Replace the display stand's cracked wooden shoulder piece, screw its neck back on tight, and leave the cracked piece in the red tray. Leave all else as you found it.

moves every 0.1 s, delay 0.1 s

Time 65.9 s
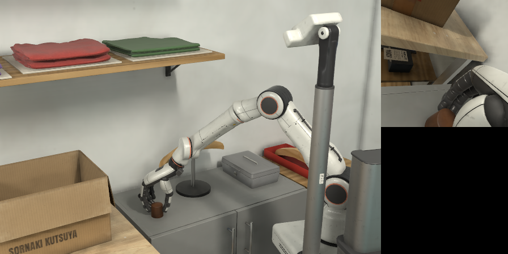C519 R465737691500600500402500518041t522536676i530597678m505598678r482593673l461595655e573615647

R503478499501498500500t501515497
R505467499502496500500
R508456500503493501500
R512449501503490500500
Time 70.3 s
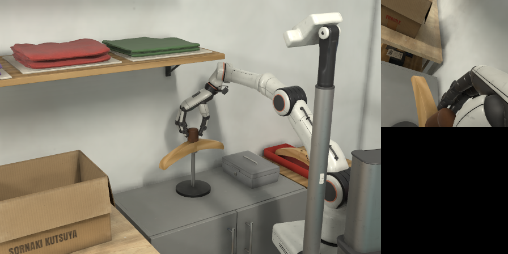C519 R504677751499600499401499488040t521536676i531597678m505598678r482591673l461595655e591622673

R501500500500511499500
R501500500501521499500t500515497i499491498m501492498
R501501499501528499500
R500501499501531499500
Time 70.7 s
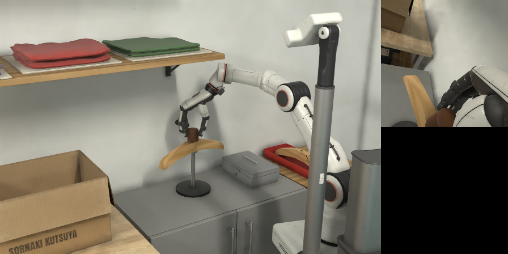C519 R503677751500600499401500516040t521536676i531596678m505598678r482591673l461595655e594613665

R500501499501532499500
R500502499501531499500
R501502499502528499500
R501502498502527499500
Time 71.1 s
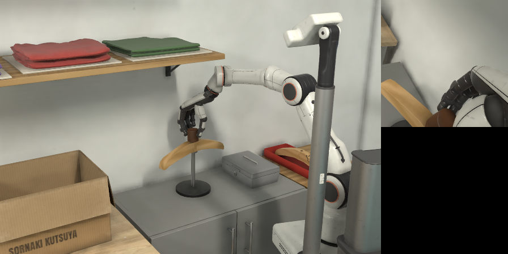C519 R503677751500600499419500559040t521535676i531596677m505597678r482591673l461595655e596606654

R501503498501527499500
R501503499500527499500
R501502499500527498500
R501503499501528498500
